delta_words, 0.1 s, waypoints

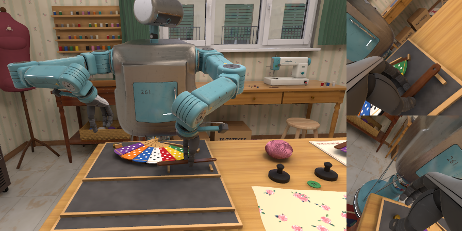R -278 282 764, -1 100 0, 37 0 93, 42, tips 15 18 125, 21 75 126, 4 75 126. L 49 339 603, 0 100 0, 3 0 -100, 14, tips 15 -31 124, 21 -60 125, 4 -59 126. Base. Camera 385, 0 30 95, 100 1 0

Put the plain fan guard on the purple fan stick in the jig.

R right 0 cw 1 open 1t500500500i500500500m500500500 L up 8 tipaway 0 close 13t500491498i500505499m500504498 B500500500
